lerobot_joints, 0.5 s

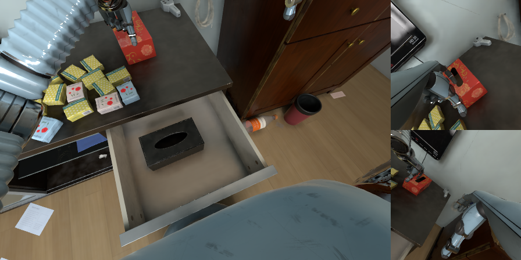R joints 14 92 50 135 81 -85 48, 523 -292 856, 0 0 -100, 100 0 0, 108, tips 16 23 126, 25 155 127, 7 155 127, -11 156 122, -28 156 103. L joints 92 29 -42 81 29 -88 54, 770 -24 695, -10 -1 -99, -99 0 10, 43, tips 16 -43 127, 16 -135 127, 7 -69 82, -9 -63 71, -20 -60 62. Torso joints 90. Camera 241 -24 1011, 39 -16 -91, -39 -92 0
{"right_j1.pos": 14.5, "right_j2.pos": 91.6, "right_j3.pos": 50.0, "right_j4.pos": 134.5, "right_j5.pos": 80.9, "right_j6.pos": -85.4, "right_j7.pos": 48.2, "right_grip.pos": 100, "right_thumb_x.pos": 16.1, "right_thumb_y.pos": 22.8, "right_thumb_z.pos": 126.3, "right_index_x.pos": 24.9, "right_index_y.pos": 155.3, "right_index_z.pos": 127.3, "right_middle_x.pos": 6.5, "right_middle_y.pos": 155.1, "right_middle_z.pos": 127.3, "right_ring_x.pos": -11.4, "right_ring_y.pos": 155.8, "right_ring_z.pos": 122.5, "right_little_x.pos": -28.0, "right_little_y.pos": 155.9, "right_little_z.pos": 103.0, "left_j1.pos": 92.1, "left_j2.pos": 28.8, "left_j3.pos": -41.7, "left_j4.pos": 81.4, "left_j5.pos": 29.1, "left_j6.pos": -87.7, "left_j7.pos": 54.3, "left_grip.pos": 40, "left_thumb_x.pos": 16.0, "left_thumb_y.pos": -42.6, "left_thumb_z.pos": 127.5, "left_index_x.pos": 16.2, "left_index_y.pos": -135.3, "left_index_z.pos": 127.1, "left_middle_x.pos": 6.9, "left_middle_y.pos": -69.3, "left_middle_z.pos": 82.2, "left_ring_x.pos": -9.0, "left_ring_y.pos": -63.2, "left_ring_z.pos": 71.4, "left_little_x.pos": -20.3, "left_little_y.pos": -60.5, "left_little_z.pos": 62.3, "t1.pos": 89.8}

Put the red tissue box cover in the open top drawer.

{"right_j1.pos": 14.5, "right_j2.pos": 91.6, "right_j3.pos": 50.0, "right_j4.pos": 134.5, "right_j5.pos": 81.0, "right_j6.pos": -85.4, "right_j7.pos": 48.1, "right_grip.pos": 100, "right_thumb_x.pos": 16.1, "right_thumb_y.pos": 22.8, "right_thumb_z.pos": 126.3, "right_index_x.pos": 24.9, "right_index_y.pos": 155.3, "right_index_z.pos": 127.3, "right_middle_x.pos": 6.6, "right_middle_y.pos": 155.1, "right_middle_z.pos": 127.3, "right_ring_x.pos": -11.4, "right_ring_y.pos": 155.8, "right_ring_z.pos": 122.5, "right_little_x.pos": -28.0, "right_little_y.pos": 155.9, "right_little_z.pos": 103.0, "left_j1.pos": 94.6, "left_j2.pos": 25.3, "left_j3.pos": -42.8, "left_j4.pos": 73.7, "left_j5.pos": 25.8, "left_j6.pos": -86.3, "left_j7.pos": 56.2, "left_grip.pos": 40, "left_thumb_x.pos": 15.8, "left_thumb_y.pos": -42.5, "left_thumb_z.pos": 127.4, "left_index_x.pos": 16.2, "left_index_y.pos": -135.7, "left_index_z.pos": 127.4, "left_middle_x.pos": 7.7, "left_middle_y.pos": -69.1, "left_middle_z.pos": 82.2, "left_ring_x.pos": -9.2, "left_ring_y.pos": -62.5, "left_ring_z.pos": 70.3, "left_little_x.pos": -19.7, "left_little_y.pos": -60.3, "left_little_z.pos": 62.4, "t1.pos": 89.8}
